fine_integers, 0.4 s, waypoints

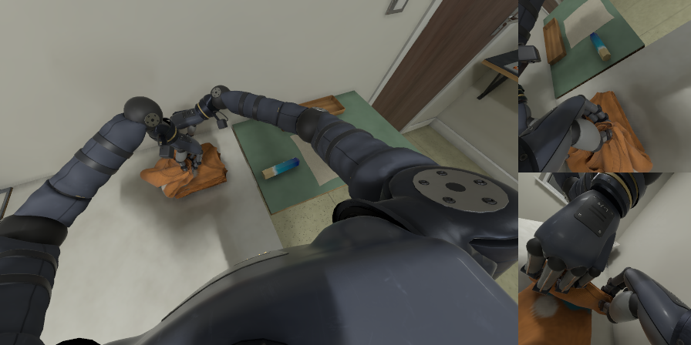R 602 58 149, 3 46 -89, 5 89 46, 0, tips 14 44 122, 22 58 126, 4 57 126, -13 51 122, -28 52 109. L 484 59 148, -5 41 -91, -10 90 41, 2, tips 15 -40 123, 22 -58 125, 4 -57 125, -13 -53 121, -27 -54 110. Base. Head -25 60. Camera 111 -28 639, 45 -21 -87, -42 -91 0
60231,5822,14904,789,30363,7438,0,1428,4378,12230,2166,5751,12565,351,5736,12603,-1280,5054,12208,-2787,5223,10920,48381,5889,14794,1758,-30401,-6559,233,1530,-4024,12328,2194,-5787,12515,403,-5726,12500,-1291,-5310,12136,-2724,-5431,10953,0,0,0,-4366,10487

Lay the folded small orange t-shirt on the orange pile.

60254,2657,11950,839,29804,9552,0,1807,6257,11356,2009,4368,12033,428,4872,12209,-1279,5041,12205,-2779,5220,10921,48312,2717,11978,1729,-29813,-8541,0,1793,-6234,11327,2051,-4458,12001,424,-5113,12215,-1282,-5251,12112,-2717,-5427,10954,18,0,4,-4357,10487
